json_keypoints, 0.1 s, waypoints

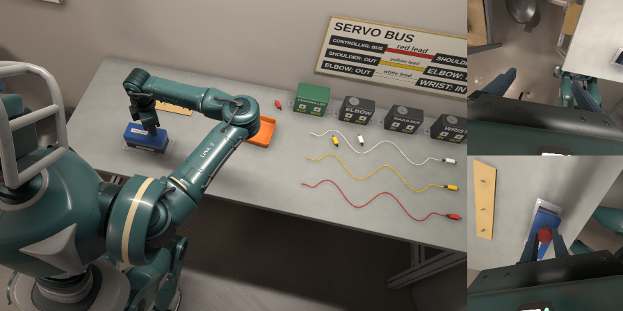R 399 -54 112, 0 1 -100, -82 -57 0, 27. L 332 395 268, 0 0 -100, 0 -100 0, 110. Base. Camera -143 -439 1031, 48 11 -87, 24 -97 1
{"right": {"points": [399.8, -54.9, 231.9, 418.6, -40.3, 112.0, 380.0, -67.2, 111.9]}, "left": {"points": [332.3, 395.0, 388.1, 332.4, 330.0, 268.1, 332.3, 460.0, 268.1]}, "base": [0.0, 0.0, 0.000]}

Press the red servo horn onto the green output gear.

{"right": {"points": [400.4, -56.7, 227.8, 408.6, -49.6, 107.8, 391.1, -61.7, 107.7]}, "base": [-0.2, -0.3, 0.000]}
